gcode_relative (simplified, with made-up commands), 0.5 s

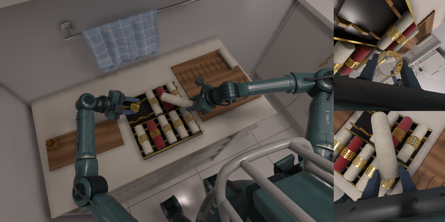R 486 -103 136, 41 40 -82, 70 -72 0, 38. L 588 117 132, -9 -79 -60, 51 -55 66, 45. Base. Camera 168 171 893, 40 -20 -90, -44 -90 0

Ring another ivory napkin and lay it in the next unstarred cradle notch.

T1 G91 G1 X-21.0 Y40.4 Z3.3 A-0.1 B-0.1 C6.1 S26.6
T2 G91 G1 X-18.4 Y-36.6 Z3.7 A-6.5 B5.2 C-0.4 S34.2
